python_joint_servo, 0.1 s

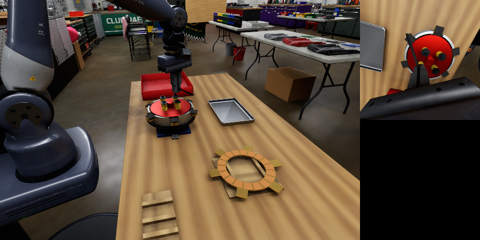R joints -6 27 89 0 63 81, 489 46 960, 1 1 -100, -97 -25 -1, 4. Torso joints 467. Base. Camera 199 -563 1228, 38 77 -51, 89 -46 -4
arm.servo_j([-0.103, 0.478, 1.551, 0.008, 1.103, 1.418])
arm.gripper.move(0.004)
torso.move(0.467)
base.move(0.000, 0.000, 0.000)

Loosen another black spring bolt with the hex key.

arm.servo_j([-0.108, 0.483, 1.548, 0.000, 1.101, 1.208])
arm.gripper.move(0.000)
